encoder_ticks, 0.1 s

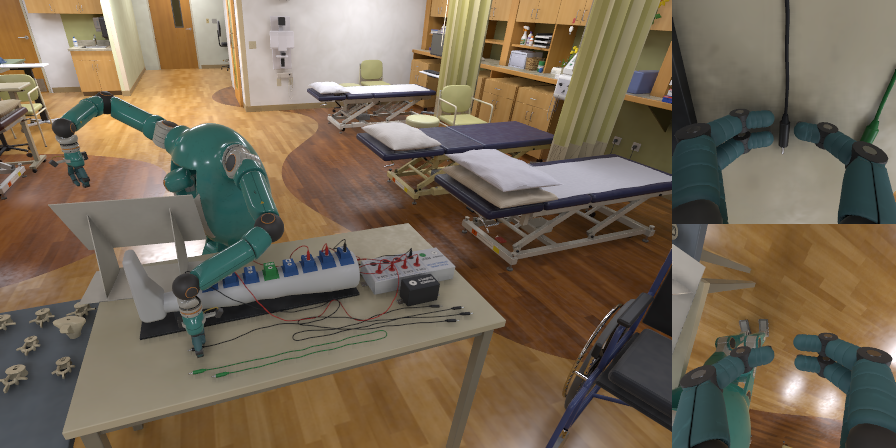R joints 115 98 -98 120 -71 83 -48, 370 -342 259, -1 2 -100, 0 -100 -2, 19, tips 0 -18 130, 12 17 131, -12 18 130. L joints 40 70 -36 76 -104 79 69, 455 503 2, 0 1 -100, 50 87 0, 19, tips 0 18 130, 12 -17 131, -12 -18 130. Torso joints 475. Base. Camera 865 1335 912, -69 -54 -49, -63 78 2
3352,3158,931,3412,1238,2988,1501,19,0,-18,130,12,17,131,-12,18,130,2499,2843,1636,2910,861,2951,2835,19,0,18,130,12,-17,131,-12,-18,130,475,0,0,2048

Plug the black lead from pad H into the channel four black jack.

3352,3156,931,3411,1238,2988,1502,19,0,-19,130,12,17,131,-12,18,130,2496,2837,1632,2902,858,2944,2826,19,0,19,130,12,-18,131,-12,-18,130,475,0,0,2048
